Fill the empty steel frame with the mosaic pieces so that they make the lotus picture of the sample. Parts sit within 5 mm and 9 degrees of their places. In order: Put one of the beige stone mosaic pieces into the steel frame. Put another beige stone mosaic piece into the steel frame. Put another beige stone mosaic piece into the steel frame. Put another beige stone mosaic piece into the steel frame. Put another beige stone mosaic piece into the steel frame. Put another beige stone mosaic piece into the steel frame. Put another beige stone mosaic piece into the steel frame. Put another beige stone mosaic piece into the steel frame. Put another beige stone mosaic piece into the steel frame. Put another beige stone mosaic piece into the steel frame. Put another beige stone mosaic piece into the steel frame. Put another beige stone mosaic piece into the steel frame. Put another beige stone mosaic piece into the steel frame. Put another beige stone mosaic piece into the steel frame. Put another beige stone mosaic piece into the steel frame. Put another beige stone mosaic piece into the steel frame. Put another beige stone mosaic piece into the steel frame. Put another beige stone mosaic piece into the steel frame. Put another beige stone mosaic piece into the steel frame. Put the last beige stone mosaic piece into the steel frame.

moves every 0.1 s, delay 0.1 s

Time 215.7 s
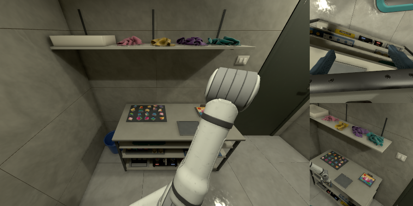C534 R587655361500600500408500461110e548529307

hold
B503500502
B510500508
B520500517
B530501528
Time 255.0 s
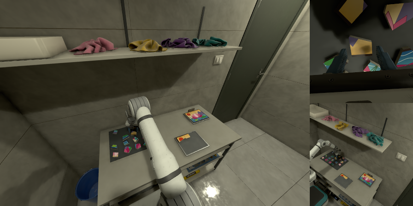C534 R450699415500600500600500502060e481577353

R500510500501500501500
R500506500
hold
R500501499
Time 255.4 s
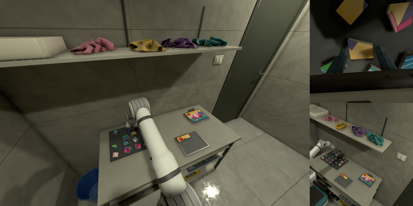C534 R450703415500600500600500501060e481579354

R500500500500500500484
hold
hold
hold
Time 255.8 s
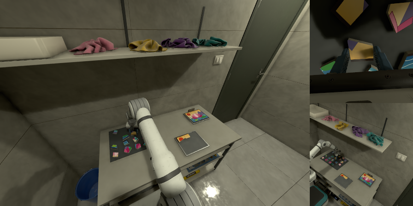C534 R450703415500600500600500501049e481580354

hold
hold
R500496499500500500493
R501492499500501500504
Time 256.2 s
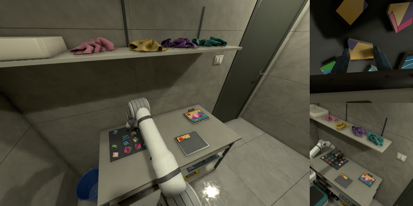C534 R450703415500600500600500501048e481580354

R506485500500504500500
R515480500500508500500
R532482499500518500500
R548488498499527500500
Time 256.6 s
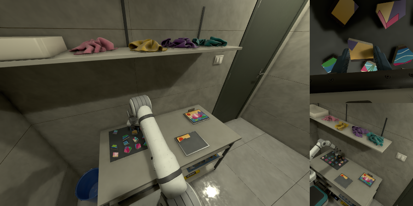C534 R455697415499600501600501492048e483575353

R559495499499533500500
R563498499500536499500
R565500498500537499500
R565499498500536500500
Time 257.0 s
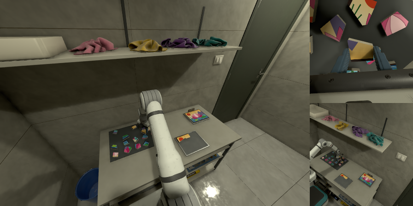C534 R480695414500600500584500445048e496567354

R564500498500536500500
R564500498500537499500
R564500498500537499500
R564499499500536500500
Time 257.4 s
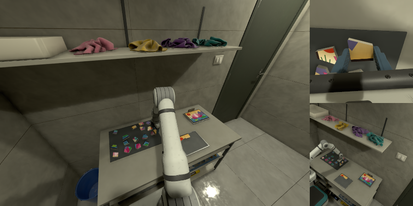C534 R507695414500600500543500410048e511563355

R564499498500536500500
R564499498500536499500
R564500498500537499500
R564500499500537500500
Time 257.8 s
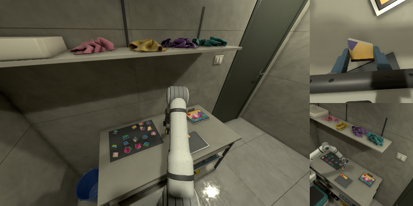C534 R535695413500600500490500400048e527562354

R565500499500536500500
R565499498500536499500
R564500498500537499500
R563502498500536500500
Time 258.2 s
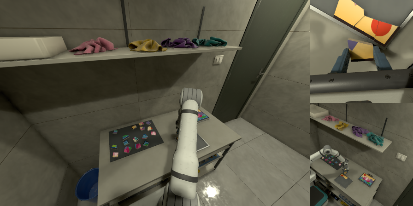C534 R562695412500600500440500420048e543565353

R559506498500534500500
R552508498500530499500
R535506499500520499500
R519503500500511500500
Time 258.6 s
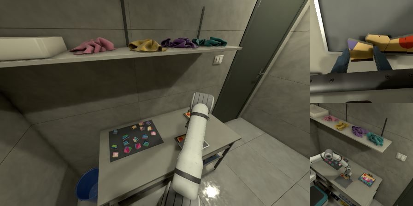C534 R586698411500600500410500456048e557570352

R507501500
hold
hold
hold
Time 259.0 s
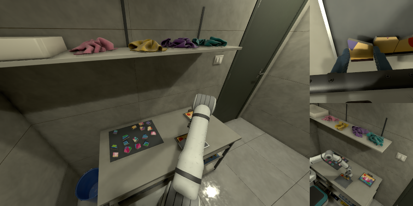C534 R589698411500600500408500462048e560573352

hold
hold
R500500500
R500502500
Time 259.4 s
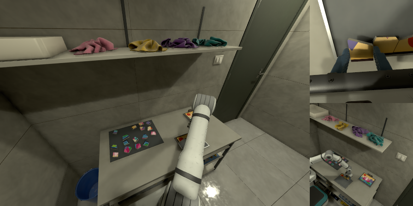C534 R589698411500600500408500462048e560573352

R500504500
R500505500
R499505500
R499504499
